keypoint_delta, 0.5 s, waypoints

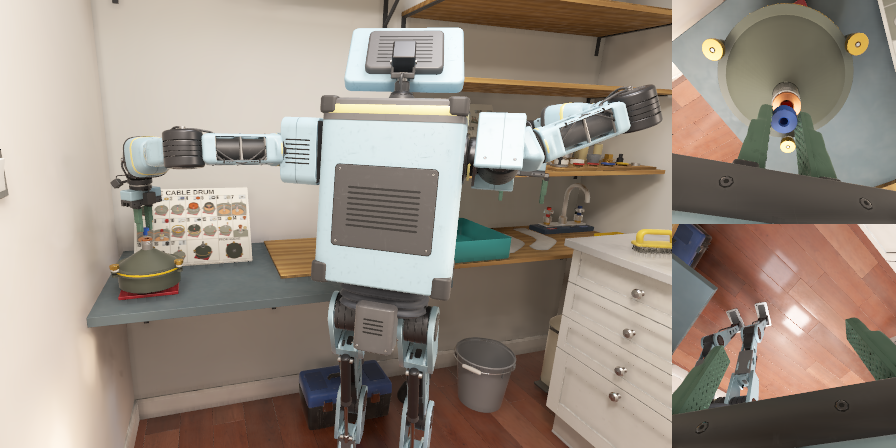R 597 242 1314, 0 100 0, 95 0 -31, 110. L -588 353 1261, 1 100 0, 44 0 90, 23. Base. Camera 1359, 1 25 97, 100 -3 0

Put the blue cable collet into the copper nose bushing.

R500500500 L501505500493499488504499511 B500500500
